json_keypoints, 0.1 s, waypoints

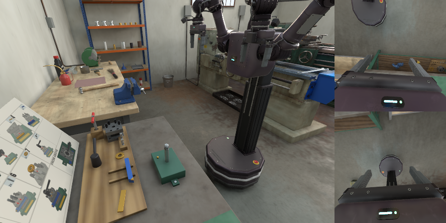R 442 -21 358, 0 0 -100, 0 -100 0, 110. L 379 358 331, 0 0 -100, 0 100 0, 110. Base. Camera 967 910 481, -29 -84 -47, -94 34 -3
{"right": {"points": [441.9, -20.9, 478.4, 441.9, 44.0, 358.3, 441.9, -86.0, 358.4]}, "left": {"points": [379.4, 358.4, 451.4, 379.3, 423.2, 331.3, 379.3, 293.2, 331.5]}, "base": [0.0, 0.0, 0.000]}

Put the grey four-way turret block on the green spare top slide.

{"right": {"points": [442.1, -21.5, 478.2, 442.0, 43.3, 358.1, 442.0, -86.7, 358.3]}, "left": {"points": [379.6, 357.9, 451.5, 379.5, 422.7, 331.4, 379.5, 292.7, 331.6]}, "base": [11.4, 14.5, -0.035]}
